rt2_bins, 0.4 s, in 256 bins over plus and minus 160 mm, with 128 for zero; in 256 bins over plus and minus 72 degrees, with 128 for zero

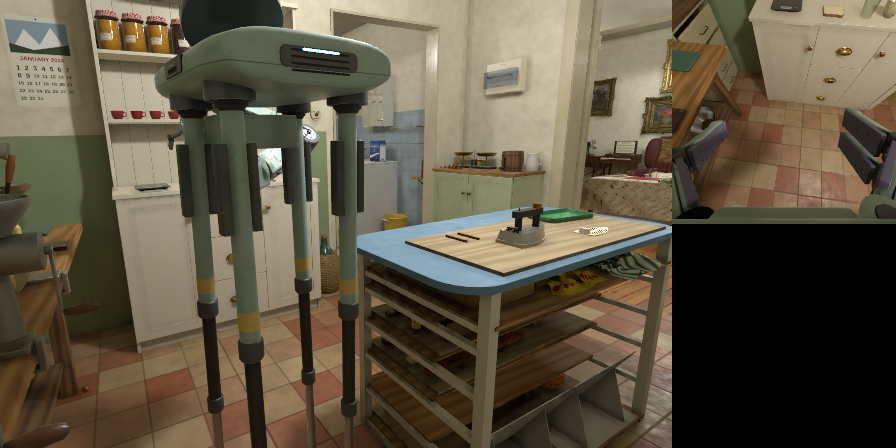R 629 -3 1110, 74 0 -67, 0 -100 0, 120. Base. Camera -837 418 1129, 79 -58 -22, -59 -80 -3

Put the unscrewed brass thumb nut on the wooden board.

0 128 128 128 128 128 128 1 232 116 133
